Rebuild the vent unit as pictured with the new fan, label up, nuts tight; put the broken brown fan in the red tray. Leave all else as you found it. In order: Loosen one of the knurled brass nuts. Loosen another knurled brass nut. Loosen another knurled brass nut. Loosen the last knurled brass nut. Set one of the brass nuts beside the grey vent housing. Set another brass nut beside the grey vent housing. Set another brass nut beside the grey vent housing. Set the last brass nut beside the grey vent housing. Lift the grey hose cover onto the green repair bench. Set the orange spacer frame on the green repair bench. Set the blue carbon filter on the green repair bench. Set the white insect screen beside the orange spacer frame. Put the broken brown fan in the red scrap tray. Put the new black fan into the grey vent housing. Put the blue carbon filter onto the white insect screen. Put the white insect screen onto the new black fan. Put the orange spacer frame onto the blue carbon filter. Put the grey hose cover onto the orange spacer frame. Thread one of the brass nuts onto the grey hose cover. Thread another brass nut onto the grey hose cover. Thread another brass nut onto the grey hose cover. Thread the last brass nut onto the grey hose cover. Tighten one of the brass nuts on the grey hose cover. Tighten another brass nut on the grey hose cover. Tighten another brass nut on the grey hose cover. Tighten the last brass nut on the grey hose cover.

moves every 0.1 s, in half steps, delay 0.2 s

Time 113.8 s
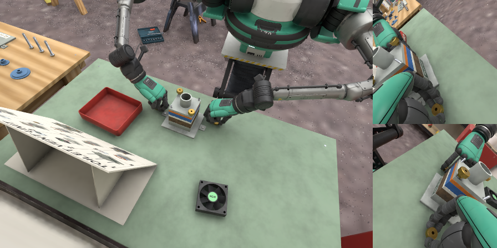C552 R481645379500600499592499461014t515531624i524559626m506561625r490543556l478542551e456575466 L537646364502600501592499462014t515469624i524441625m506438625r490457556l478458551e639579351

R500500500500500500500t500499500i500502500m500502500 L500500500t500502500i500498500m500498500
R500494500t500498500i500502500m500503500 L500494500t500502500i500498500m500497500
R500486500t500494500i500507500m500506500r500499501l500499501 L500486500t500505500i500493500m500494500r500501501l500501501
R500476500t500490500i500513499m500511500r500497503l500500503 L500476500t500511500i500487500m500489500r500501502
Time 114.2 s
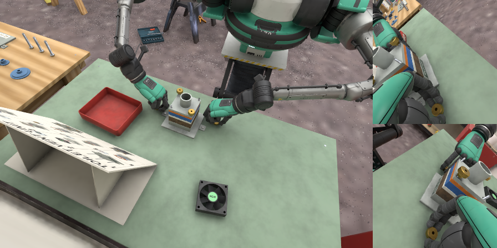C552 R481645379500600499592499460019t515529624i524562626m506564625r490543556l478542551e456575466 L537646364502600501592499462019t515471624i524439625m506436626r490457556l478458551e639579351

R500470500t500491500i500512499r500498506l500499504 L501468502t500508500r500502506l501502505e504480498
R502460499500496500500r500499504l501497504 L498456501500496500500t500505500i499493500r500501504l501501504e504470498
R502450499500490500500r500500503l501498504 L497442499500490500500r500501507
R504430498500486500500i499500500r500501504l501499504 L496416500500482500500t500501500l500500502
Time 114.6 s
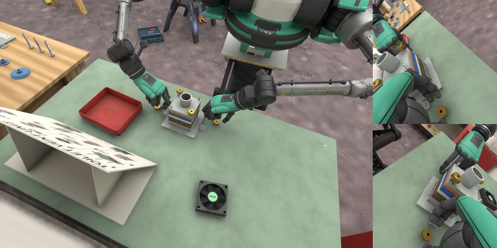C552 R481638379500600499592499461041t515519624i524575625m506574625r490540561l478540555e456574467 L537639364502600501593499463040t515480624i524426625m506425626r490459561l478461555e640575351

R508412498500482500500 L490400498498478501500r500501503
R524410499501476502500r500500502 L465408489499476503500r500500502l500500502e480446501
R544422498501472502500r500500502l500500501 L439432478501474502500
R563452495500472500500e497494463 L420464467500474500500l501500502
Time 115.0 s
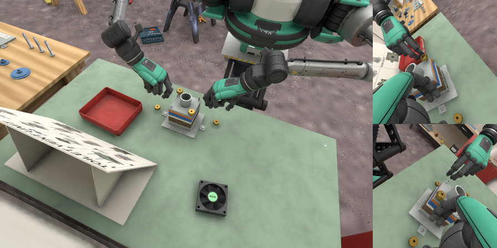C552 R483621379500600498597500474042t515518624i523575625m506575625r490541565l479539559e456573465 L533620363500600501597500477041t515481624i523425625m506425626r490460565l478461557e639564351

R574484495502476499500r500500501 L412492464500478500500
R568498496502480499500 L423504468498482501500
R551502498500486500500 L442504476498486501500l500500501
R530502501500492500500 L469502487
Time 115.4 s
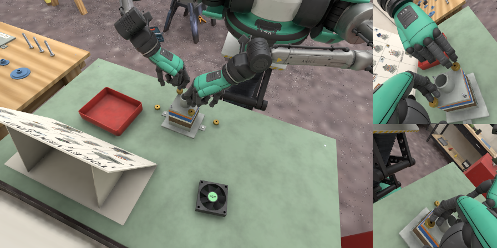C552 R498615378500600499600500493042t515518624i523575625m506575625r490540566l479539560e456572457 L516616356501600501600499494041t515481624i523425625m506425626r490459566l479461559e623562352

hold
hold
L502500499
R500500500500504500500t500503500i500498500m500498501 L502502499498502501500t500497500i500503500m500503500
